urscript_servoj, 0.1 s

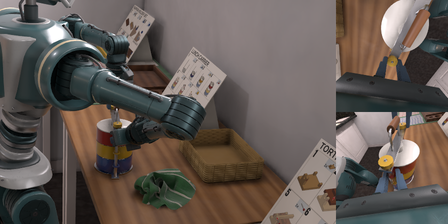R joints 82 68 -124 134 -58 10 108, 275 -78 987, 6 87 -50, 100 -6 2, 21. L joints 86 29 -88 121 86 -93 -14, 344 68 1041, 1 2 -100, -96 26 0, 25. Torso joints 485. Base. Camera -531 -1379 1668, 57 74 -35, 81 -58 8
servoj([1.4306, 1.1875, -2.1622, 2.3436, -1.0161, 0.1826, 1.8913]) # right
rq_move(207) # right
servoj([1.4947, 0.5088, -1.5314, 2.1057, 1.5075, -1.6294, -0.2428]) # left
rq_move(197) # left
set_torso([0.485])
set_base([0.000, 0.000, 0.0000])

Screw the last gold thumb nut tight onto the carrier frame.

servoj([1.4158, 1.1803, -2.1487, 2.3355, -1.0083, 0.1941, 1.8762]) # right
rq_move(227) # right
servoj([1.5084, 0.4975, -1.5491, 2.1042, 1.5204, -1.6036, -0.7988]) # left
rq_move(222) # left
set_torso([0.486])
set_base([0.000, 0.000, -0.0001])
